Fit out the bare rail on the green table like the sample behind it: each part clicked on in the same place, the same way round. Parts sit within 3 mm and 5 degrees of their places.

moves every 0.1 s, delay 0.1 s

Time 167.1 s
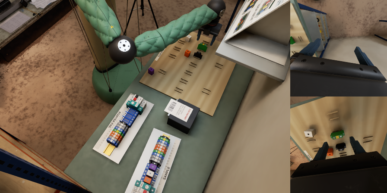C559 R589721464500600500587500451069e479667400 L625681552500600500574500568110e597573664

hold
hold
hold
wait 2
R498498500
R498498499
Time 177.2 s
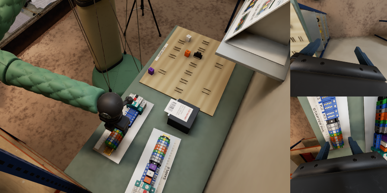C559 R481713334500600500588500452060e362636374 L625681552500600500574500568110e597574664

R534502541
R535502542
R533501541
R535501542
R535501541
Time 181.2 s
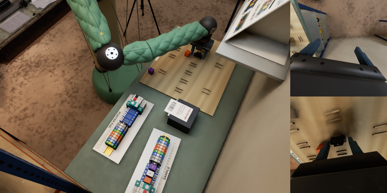C559 R581736450500600500588500452060e467672395 L625681552500600500574500568110e597573664

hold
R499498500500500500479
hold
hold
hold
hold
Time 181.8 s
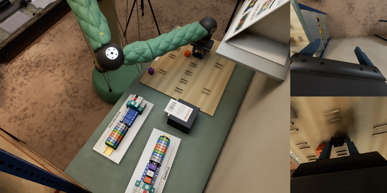C559 R581736450500600500588500452047e467672395 L625681552499600500574500568110e597573664

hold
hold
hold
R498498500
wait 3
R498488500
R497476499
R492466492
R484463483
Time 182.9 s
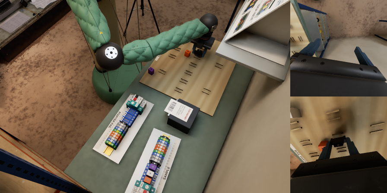C559 R580729450500600500588500452047e467670394 L625681552499600500574500568110e597573664

R475467472
R467475464
R462484460e463492480
R462489458e460494482
R463494459
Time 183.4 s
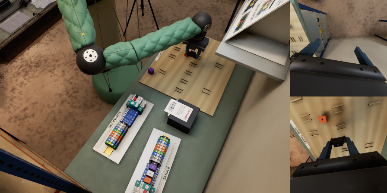C559 R563716430500600500588500452047e446662380 L625681552500600500574500568110e597573664

R462496457
R463498459
R463498458
R462498457
R461498457
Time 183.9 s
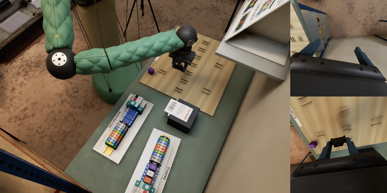C559 R544715407500600500588500452047e421656372 L625681552499600500574500568110e597573664

R461498458
R462498459
R462499458
R463499458
R462498458
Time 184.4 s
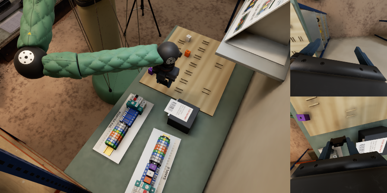C559 R526715386500600500588500452047e402651370 L625681552500600500574500568110e597573664

R462498457
R462498457
R462498458
R462498458499500500500
R462499457
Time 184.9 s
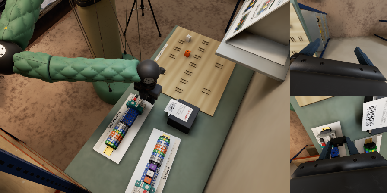C559 R504714360500600500588500452047e379644371 L625681552500600500574500568110e597573664

R462498458
R462498458
R461498457
R462499459e484490503
R463500459
